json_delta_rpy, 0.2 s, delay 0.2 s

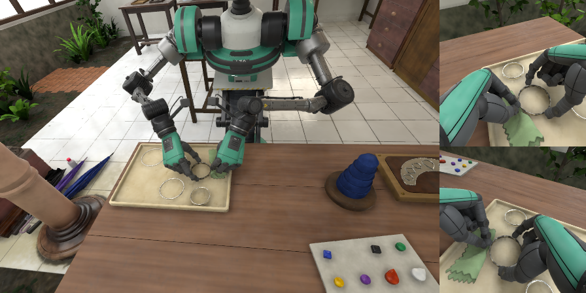R 561 -124 22, -5 49 -87, 100 10 0, 40, tips 15 9 124, 15 85 125, 6 44 68, -10 41 60, -21 41 54. L 559 -71 23, 0 -49 -87, -100 0 0, 0, tips 10 -39 124, 18 -44 123, 6 -45 63, -10 -43 56, -22 -42 51. Base. Camera 951 39 515, -70 -14 -70, -11 99 -9

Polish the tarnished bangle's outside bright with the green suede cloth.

{"right": {"grip": 0.26, "index": {"index_x": 0.2, "index_y": 0.9, "index_z": -0.2}}, "left": {"position": {"x": 8.9, "y": 7.2, "z": 0.2}, "rotation": {"roll": 0.2, "pitch": -0.1, "yaw": -4.7}, "thumb": {"thumb_x": -0.1, "thumb_y": -0.9, "thumb_z": 0.1}}}
